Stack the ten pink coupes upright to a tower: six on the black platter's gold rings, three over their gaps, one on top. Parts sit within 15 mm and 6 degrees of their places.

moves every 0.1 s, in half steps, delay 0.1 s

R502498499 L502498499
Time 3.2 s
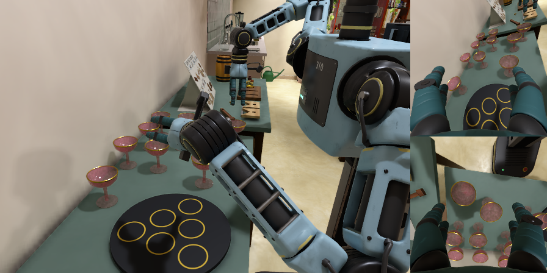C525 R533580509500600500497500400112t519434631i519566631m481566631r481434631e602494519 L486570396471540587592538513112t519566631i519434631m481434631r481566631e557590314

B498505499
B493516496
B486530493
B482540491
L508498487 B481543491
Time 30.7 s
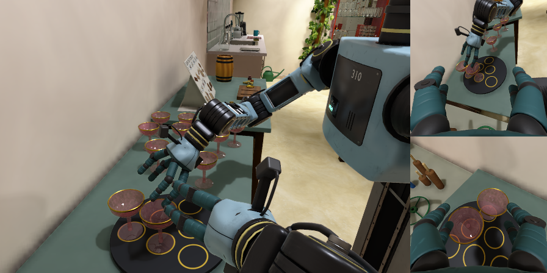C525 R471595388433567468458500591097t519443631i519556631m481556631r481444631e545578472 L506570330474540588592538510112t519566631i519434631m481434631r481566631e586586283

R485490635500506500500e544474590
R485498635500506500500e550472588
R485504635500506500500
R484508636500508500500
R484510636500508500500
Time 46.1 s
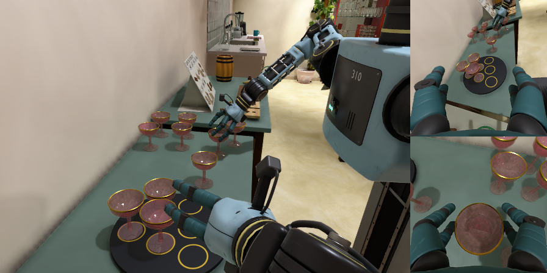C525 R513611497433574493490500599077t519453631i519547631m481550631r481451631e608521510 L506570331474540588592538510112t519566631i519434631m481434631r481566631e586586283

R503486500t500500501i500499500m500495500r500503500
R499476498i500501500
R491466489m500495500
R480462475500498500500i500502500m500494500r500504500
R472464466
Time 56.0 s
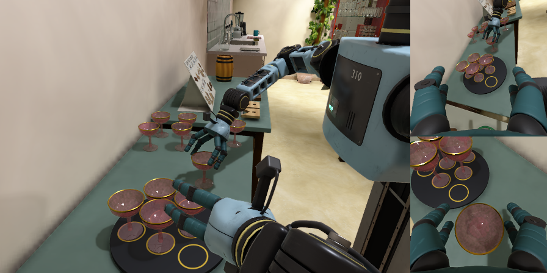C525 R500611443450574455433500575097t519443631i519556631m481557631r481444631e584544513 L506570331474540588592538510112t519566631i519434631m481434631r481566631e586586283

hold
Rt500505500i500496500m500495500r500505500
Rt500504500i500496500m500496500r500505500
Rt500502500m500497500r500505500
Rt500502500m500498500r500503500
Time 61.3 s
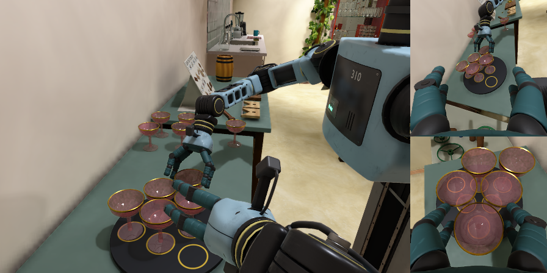C525 R490609409473575439409500541096t519444631i519556631m481555632r481445632e557560499 L506570331474540588592538510112t519566631i519434631m481434631r481566631e586586283

hold
R501482502
R504464505
R513444523501506502500
R521436547501512502500
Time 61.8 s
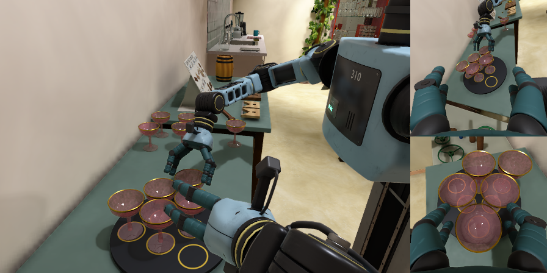C525 R491604410472575439409500542096t519444631i519556631m481556631r481443631e558558500 L506570331474540588592538510112t519566631i519434631m481434631r481566631e586586283

R536440579500518500500
R545448601500522500500
R550464618500526497500
R554478625500528497500
R553490628500530497500
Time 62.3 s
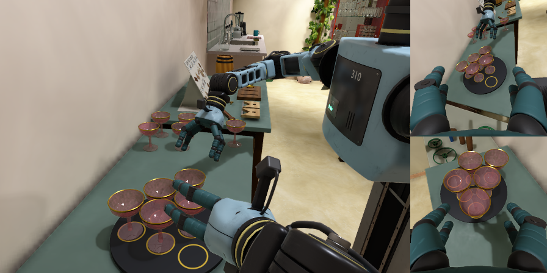C525 R498595428464575444416500554096t519444631i519556631m481556631r481443631e571549509 L506570331474540588592538510112t519566631i519434631m481434631r481566631e586586283

R555498630502530499500
R555504630502530499500
R555506630502532499500
R555508630502534499500e603418483
R555510630503534498500
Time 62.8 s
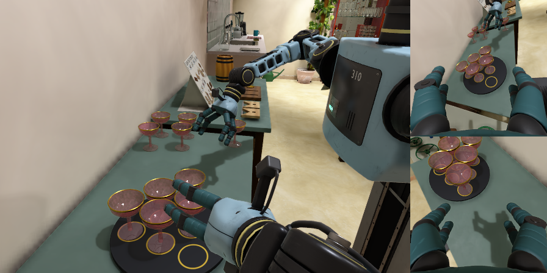C525 R508595454454575453429501571096t519444631i519556631m481556631r481443631e596530513 L506570331474540588592538510112t519566631i519434631m481434631r481566631e586586283

R556510631502534499500
R556510631502534499500
R556508631502534499500
R556508628502532499500
R556506628503532498500
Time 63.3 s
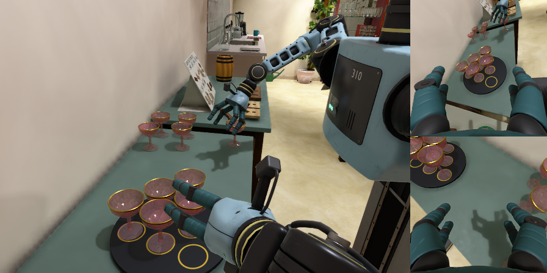C525 R520597484444576467450500587096t519444631i519556631m481556631r481443631e617517506 L506570331474540588592538510112t519566631i519434631m481434631r481566631e586586283

R556506628502530499500
R556508628502530499500
R557512626502528499500
R554518615500526497500
R547524600500522497500
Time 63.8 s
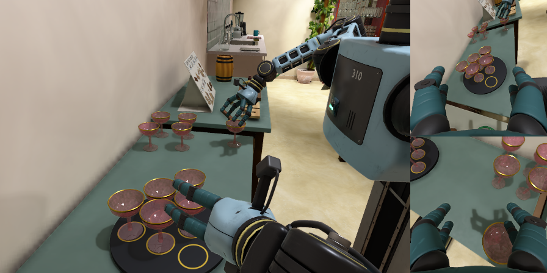C525 R530599508439577479467500594096t519444631i519556631m481556631r481443631e626518502 L506570331474540588592538510112t519566631i519434631m481434631r481566631e586586283

R537524577502516499500
R527520555502512499500
R516514531
R508506514
hold
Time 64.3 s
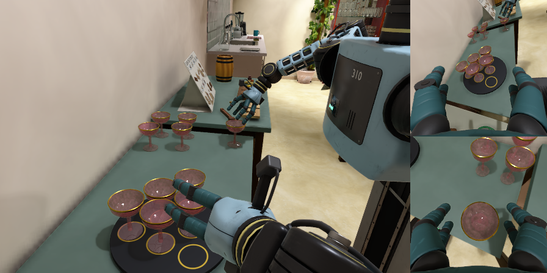C525 R536603522438577485476500597096t519444631i519556631m481556631r481443631e629522501 L506570331474540588592538510112t519566631i519434631m481434631r481566631e586586283

hold
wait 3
R500500497
R499500496
hold
hold
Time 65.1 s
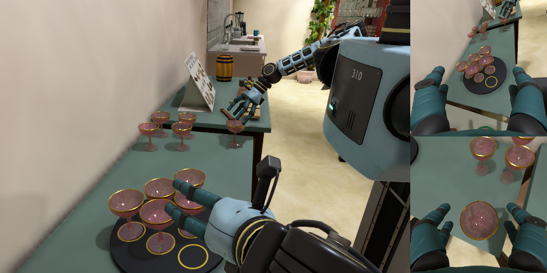C525 R536603521438577485477500597096t519444631i519556631m481556631r481443631e629522501 L506570331474540588592538510112t519566631i519434631m481434631r481566631e586586283

hold
R493514498
R485530497502498499500
R479542496
R482542496
R488530497
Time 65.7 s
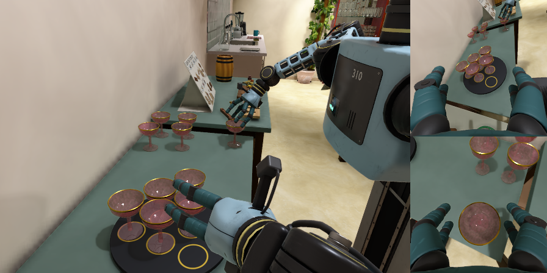C525 R534607521439578485476500597096t519444631i519556631m481556631r481443631e626523503 L506570331474540588592538510112t519566631i519434631m481434631r481566631e586586283

hold
hold
hold
hold
Rt500510500i500495500m500490500r500505500
hold
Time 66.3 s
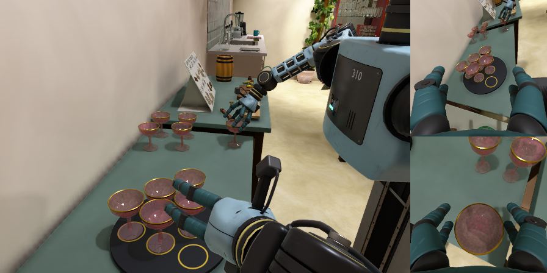C525 R532611521439578485476500597096t519444631i519556631m481556631r481443631e624525505 L506570331474540588592538510112t519566631i519434631m481434631r481566631e586586283

Rt500504500i500495500m500495500r500505500
Rt500503500i500495500m500496500r500505500
Ri500495500r500506500
Rt500501500i500498500m500499500r500502500
Rt500505500i500492501m500492500r500508501
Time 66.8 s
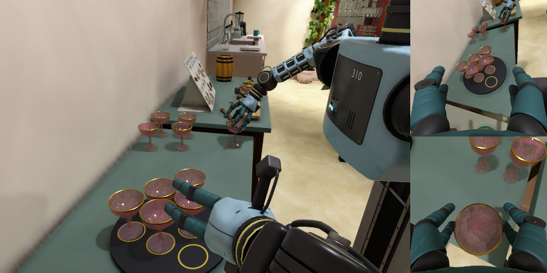C525 R532611521439578485476500597081t519453631i519549631m481548631r481450631e624525505 L506570331474540588592538510112t519566631i519434631m481434631r481566631e586586283

Rt500509500i500485501m500484500r500515501
R502492499t500514500i500478500m500477499r500523500
R502482499t500497500i500503500m500500499r500502500
R500472490500498500500i500509499m500501500
R494466476500494500500
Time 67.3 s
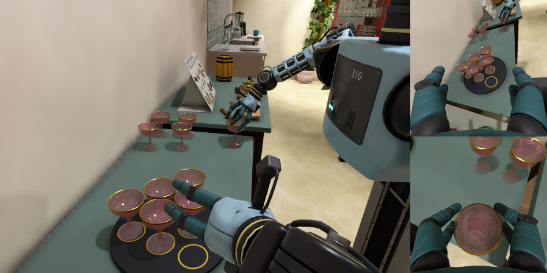C525 R532610521439578485476500597054t519463632i519533632m481546631r481452631e624524504 L506570331474540588592538510112t519566631i519434631m481434631r481566631e586586283

R491468462500490500500m500498500r500503500
R489472453500488500500
R488478451500488500500r500503500
R491484459500488500500m500497501
R494488472
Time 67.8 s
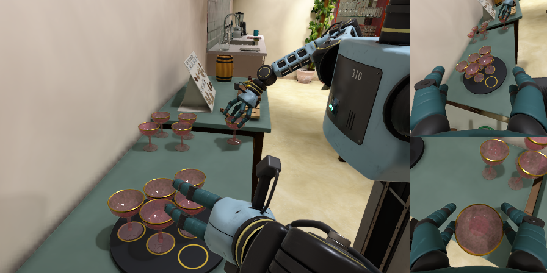C525 R530604513440578481469499595076t519454631i519546631m481548631r481452631e625520503 L506570331474540588592538510112t519566631i519434631m481434631r481566631e586586283

Rm500496501r500504500
R499496493
Rm500495500
hold
Rr500505500
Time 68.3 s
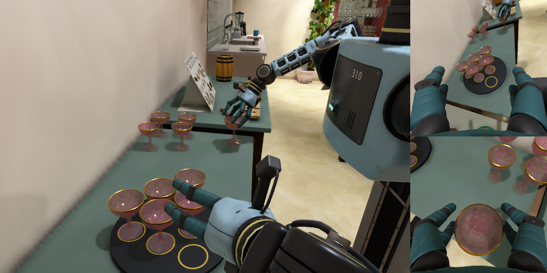C525 R530603510441578479467500594076t519454631i519546631m481548631r481452631e625520503 L506570331474540588592538510112t519566631i519434631m481434631r481566631e586586283

Rm500495500
R499498496
R497498480500494500500m500494500
R491496456500488500500r500506500
R483494422500480500500
R477492394500472500500r500507501
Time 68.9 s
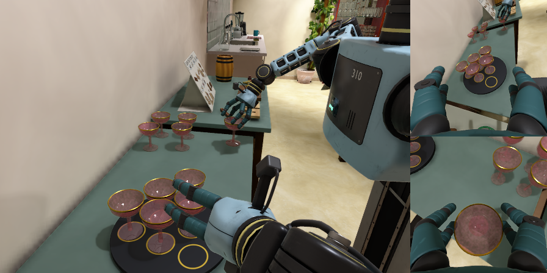C525 R528603504442578476462500592076t519454631i519546631m481547631r481452631e624519504 L506570331474540588592538510112t519566631i519434631m481434631r481566631e586586283

R473490374500466500500m500493501
R473490364498462501500
R474490358498458501500r500507501
R476488357498456501500r500508501
R478488357500454500500e442528527
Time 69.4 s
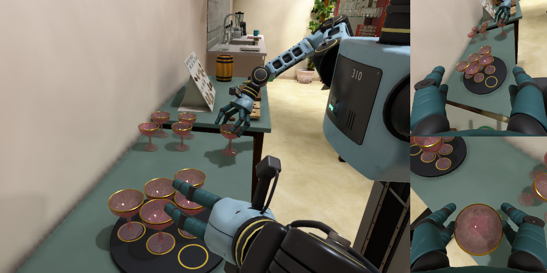C525 R523601480449578464441500581076t519454631i519546631m481547631r481452631e617518507 L506570331474540588592538510112t519566631i519434631m481434631r481566631e586586283

R483488357500452500500m500492500
R486488357498450501500r500508500
R488486360498450501500r500509500
R491486361498450501500
R492486362498450501500
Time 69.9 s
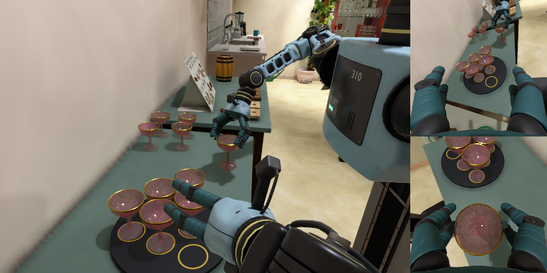C525 R520599448466578447415500553076t519454631i519546631m481547631r481453631e600529513 L506570331474540588592538510112t519566631i519434631m481434631r481566631e586586283

R495486362498450501500m500491500
R496486364500450500500r500509500
R499486364500450500500
R499486364500450500500e366574464
R498486363498450501500r500510500
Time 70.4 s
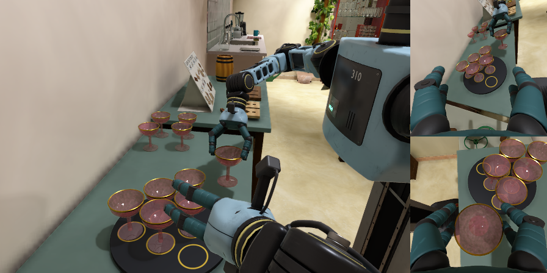C525 R519597423485578439403500524076t519454631i519546631m481547631r481453631e581542513 L506570331474540588592538510112t519566631i519434631m481434631r481566631e586586283

R496486361498450501500m500491501
R495486360498450501500m500490501
R491488358500452500500r500510500
R486490357498452501500
R477492356498452501500
